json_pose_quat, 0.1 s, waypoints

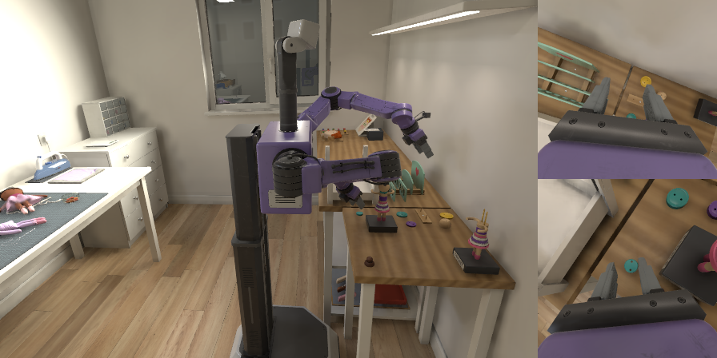R 327 218 836, 45 40 -80, 67 -74 0, 39. L 610 302 1045, 56 11 -82, 20 -98 1, 59. Base. Camera 134 -1096 1482, -14 92 -37, 99 13 -5
{"right": {"position": [0.327, 0.218, 0.836], "rotation": [0.114, -0.885, -0.340, -0.297], "gripper": 0.039}, "left": {"position": [0.610, 0.302, 1.045], "rotation": [0.027, -0.949, -0.095, -0.299], "gripper": 0.059}, "base": [0.000, 0.000, 0.000]}

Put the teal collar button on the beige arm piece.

{"right": {"position": [0.305, 0.209, 0.828], "rotation": [0.159, -0.824, -0.469, -0.276]}, "left": {"rotation": [0.027, -0.949, -0.094, -0.298]}, "base": [0.000, 0.000, 0.001]}
